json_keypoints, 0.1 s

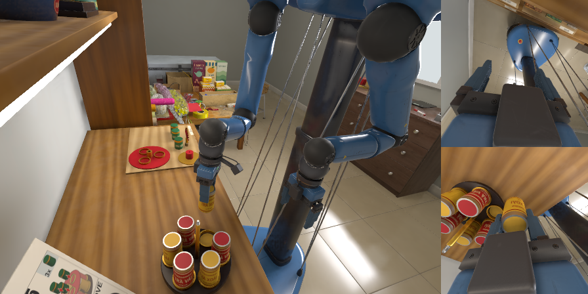R 391 40 136, 3 2 -100, -68 -73 -3, 49. L 166 216 131, 0 0 -100, 0 -100 0, 94. Base. Camera 629 516 645, -42 -74 -53, -89 45 8
{"right": {"points": [387.5, 38.0, 256.3, 415.0, 65.2, 137.6, 367.5, 14.6, 135.2]}, "left": {"points": [165.5, 215.8, 250.8, 165.7, 158.9, 130.7, 165.4, 272.9, 130.8]}, "base": [0.0, 0.0, 0.000]}

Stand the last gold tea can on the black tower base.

{"right": {"points": [405.5, 86.3, 248.1, 427.9, 109.0, 128.9, 388.6, 67.2, 127.4]}, "left": {"points": [165.4, 216.0, 251.0, 165.6, 158.9, 131.0, 165.4, 272.9, 130.9]}, "base": [0.1, 0.1, 0.000]}
